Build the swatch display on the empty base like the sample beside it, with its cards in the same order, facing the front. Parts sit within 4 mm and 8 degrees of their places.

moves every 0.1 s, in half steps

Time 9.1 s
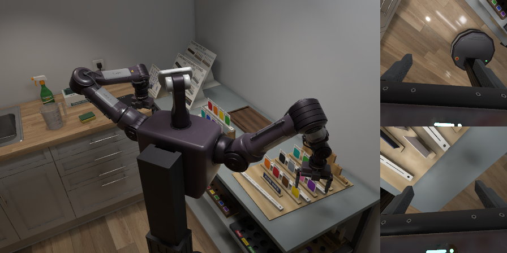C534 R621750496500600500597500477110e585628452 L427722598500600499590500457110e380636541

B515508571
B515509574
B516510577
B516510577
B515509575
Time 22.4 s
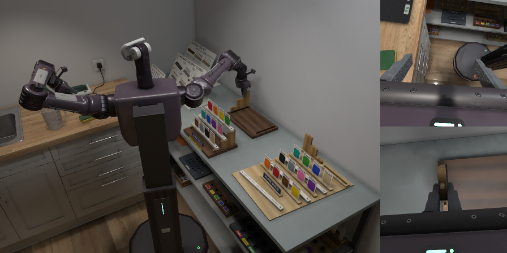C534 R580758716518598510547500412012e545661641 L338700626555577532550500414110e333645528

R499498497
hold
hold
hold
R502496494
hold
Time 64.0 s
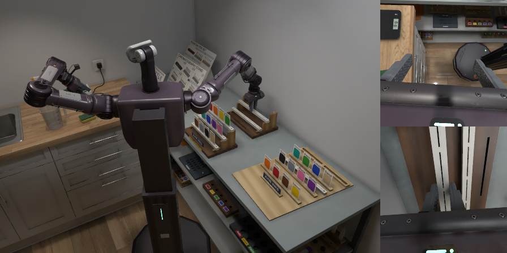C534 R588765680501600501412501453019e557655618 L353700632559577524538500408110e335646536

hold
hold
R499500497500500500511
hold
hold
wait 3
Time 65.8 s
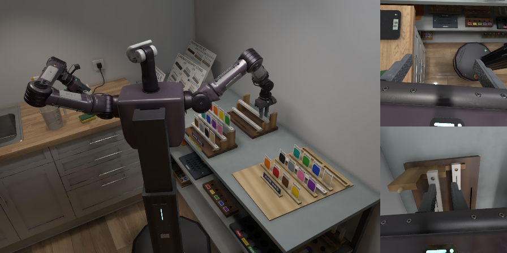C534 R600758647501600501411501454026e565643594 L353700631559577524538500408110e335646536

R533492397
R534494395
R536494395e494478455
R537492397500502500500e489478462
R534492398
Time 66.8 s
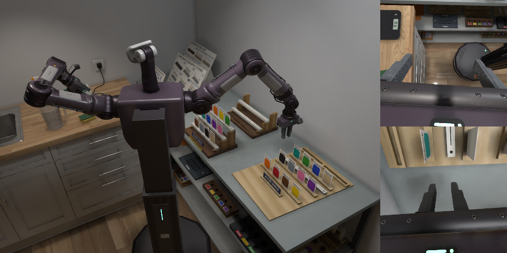C534 R620755590501600500411501455026e562634569 L353700631559577524538500408110e335646536

R535494396
R535492396e502504482
R534492398
R534494398499502502500
R534494398
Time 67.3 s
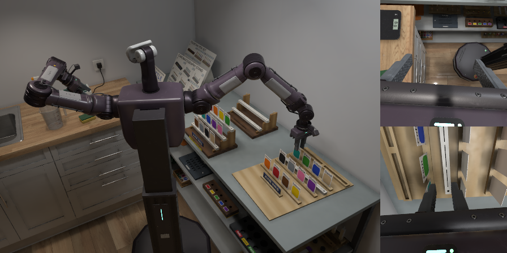C534 R630753562500600500410500456026e563637563 L353700632559577524538500408110e335646536

R531504410
R522518431
R512528457
R506532480
R502524494
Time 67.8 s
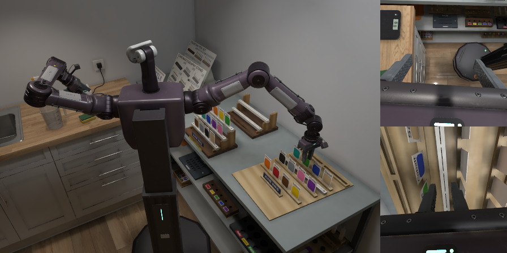C534 R634760548500600500410500456026e568644558 L353700631559577524538500408110e335646536

hold
hold
hold
hold
hold
R500516500
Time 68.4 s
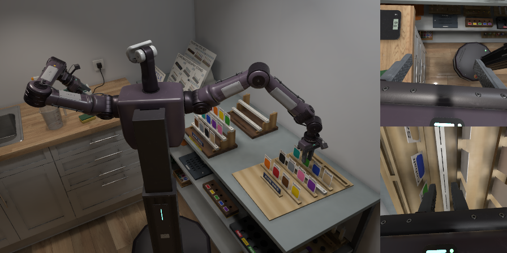C534 R634760548500600500410500456026e568645558 L353700631559577524538500408110e335646536

R500534500
R498554499
R498568499
R497572501
R500564500
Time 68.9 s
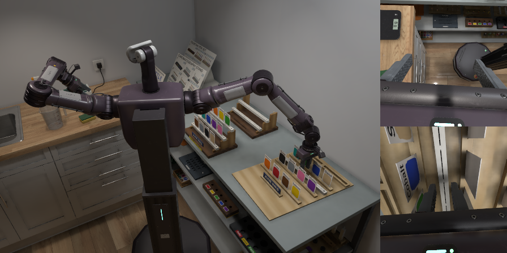C534 R634776549500600500410500456026e573655558 L353700631559577524538500408110e335646536

R500548500
R498532499
R497516498
hold
R498498499
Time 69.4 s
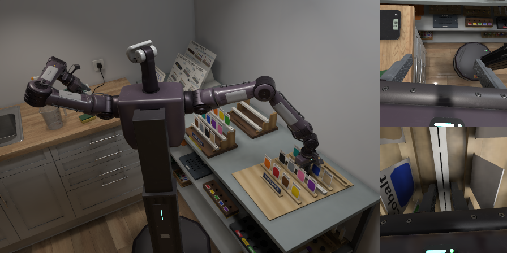C534 R634784549500600500410500456026e575661558 L353700631559577524538500408110e335646536

R498498499500500500474
hold
hold
hold
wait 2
R498494499
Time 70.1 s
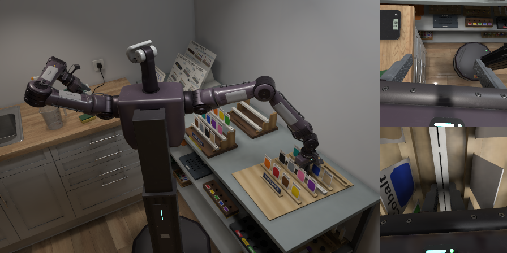C534 R634784549500600500410500456019e575661558 L353700631559577524538500408110e335646536

R498476499
R498454499
R497426505 L497500498
R493406517
R487404537
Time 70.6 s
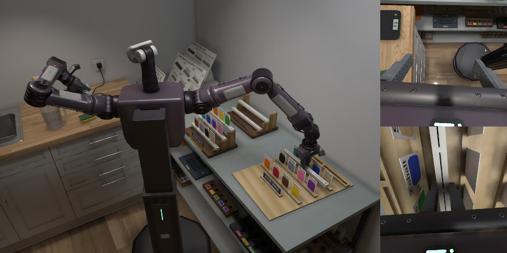C534 R634769550500600500410500456019e571650558 L353700631559577524538500408110e335646536

R483416558
R478438577
R476458590502498501500e477460531
R475472596
R475480599
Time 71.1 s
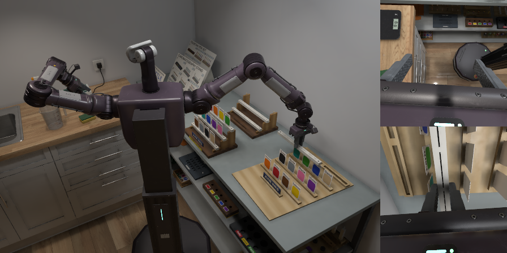C534 R628753572500600500411500455019e563636565 L353700631559577524538500408110e335645536

R475484599
R473484598
R473482598
R473482598500498500500
R473484598
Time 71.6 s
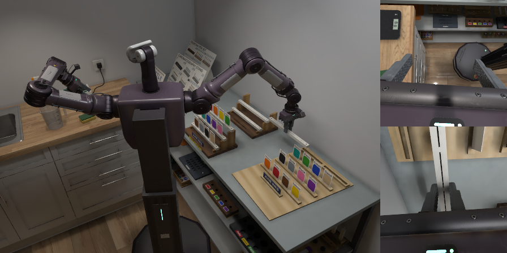C534 R621749600500600500411500455019e562634572 L353700631559577524538500408110e335646536

R472484599e498500539
R475484599e498502542
R475482599e498504542
R473482598e499508545
R473482598e497510548
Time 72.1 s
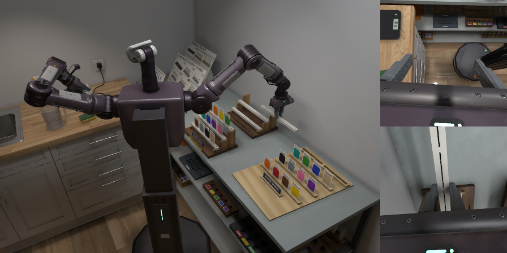C534 R614745629500600500411500454019e561634584 L353700632559577524538500408110e335646536

R473484598e496512553
R473484598503498499500e493514558
R472484599
R472482599
R475480599
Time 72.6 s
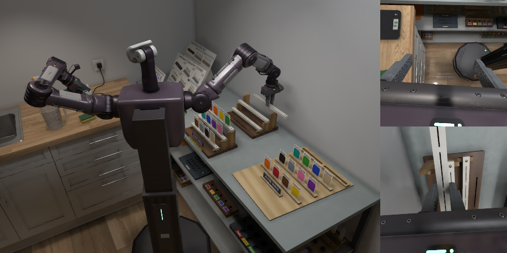C534 R607741657500600500411500454019e559638600 L353700632559577524538500408110e335646536

R476482597500498500500
R473488598
R474496593
R481516572
R487536544
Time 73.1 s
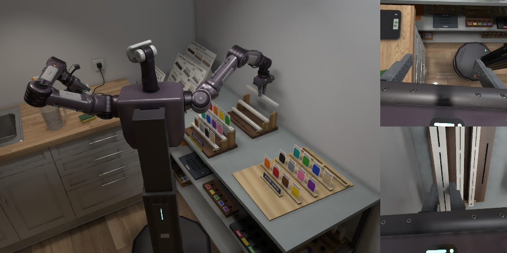C534 R600740683500600500412500453019e552648618 L353700632559577524538500408110e335646535

R496544521
R499538504
R501522498
hold
hold
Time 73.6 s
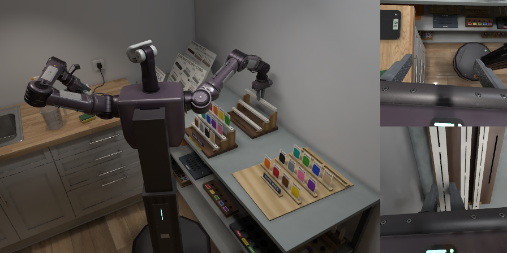C534 R600748686500600500412500453019e553654621 L353700631559577524538500408110e335646535

hold
hold
hold
hold
R499496494
hold
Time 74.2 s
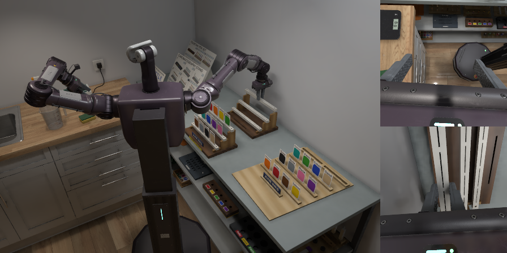C534 R600748686500600500412500453019e553653621 L353700631559577524538500408110e335646535

R499498497
hold
hold
hold
R497502498501500498500
R497504498
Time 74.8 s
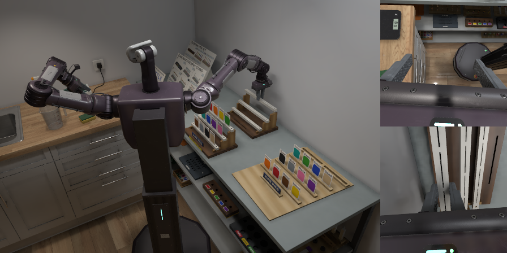C534 R599749686501600501412501453019e553653621 L353700631559577524538500408110e335646535

R499504497
R499506497
R499508497
R499508497
R499508497
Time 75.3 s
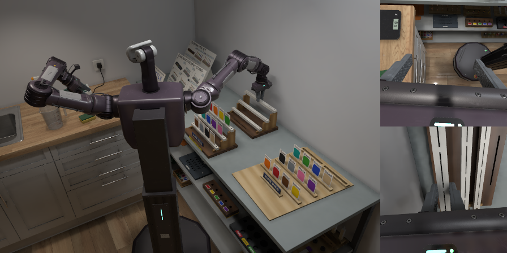C534 R599751686501600501412501453019e554654621 L353700632559577524538500408110e335646535

R498508496
R498510496
R497510498
R497508498
R499506497
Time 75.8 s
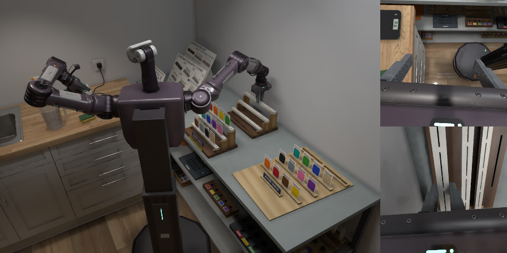C534 R599754686501600501412501453019e554656622 L353700631559577524538500408110e335646535

hold
hold
hold
R501500498
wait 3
R499498497
hold
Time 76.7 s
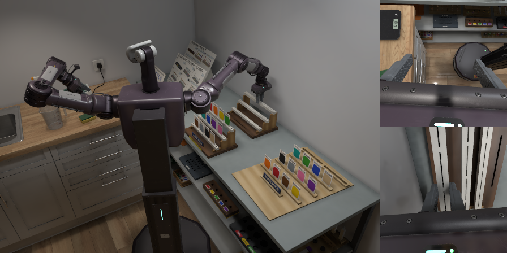C534 R599754686501600501412501453019e554656622 L353700631559577524538500408110e335646535

hold
hold
R499498497500500500511
hold
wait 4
R499494497500500500492
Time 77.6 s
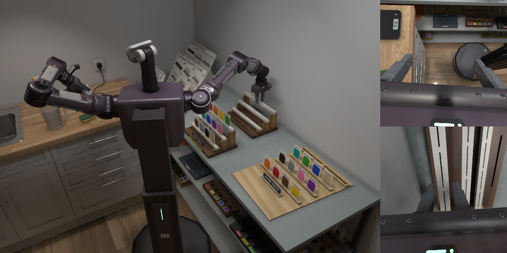C534 R599754686501600500412501453030e554656622 L353700631559577524538500408110e335646535

R499480494
R500466486
R509462458
R522468428
R528484408500502500500
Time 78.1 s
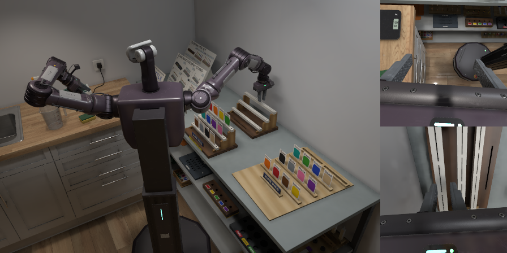C534 R602747678501600501412501453022e556648615 L353700632559577524538500408110e335646535

R531500398
R531508396
R531508396
R530508397500502500500e515482441
R529506395
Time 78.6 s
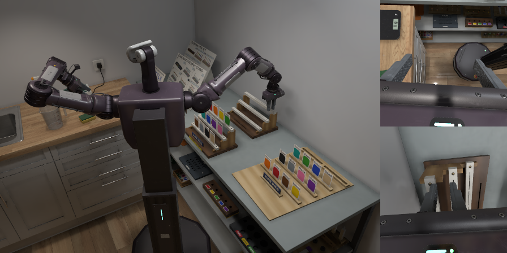C534 R610748650501600501411501454022e563641595 L353700631559577524538500408110e335646536

R529504395
R529506395
R531506396497502501500
R528506396
R521506396500502500500e494486458
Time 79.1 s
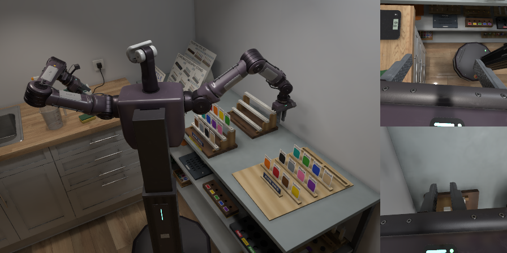C534 R619750621501600500411501455022e565638579 L353700631559577524538500408110e335646536

R513508393e491484460
R505506391
R498508391
R488508391500502500500
R479508395
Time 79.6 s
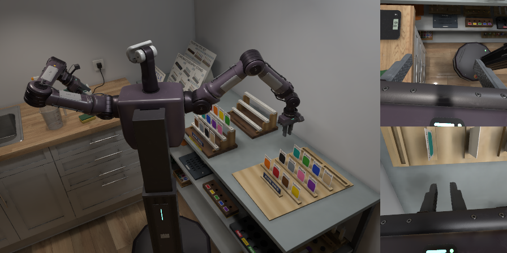C534 R620753591501600501410501456022e562634567 L353700631559577524538500408110e335646536

R472508397
R464510399
R458510400499502502500e477482473
R454508402e477482477
R452510403
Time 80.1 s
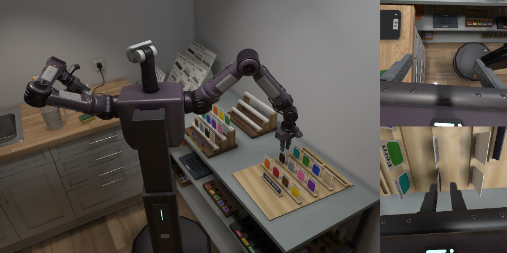C534 R610756563500600501410500457022e555629557 L353700631559577524538500408110e335646536

R453510401498502499500
R453510401e485490490
R453512404e500496514
R456518408e517506528
R458526415500502500500e532522528
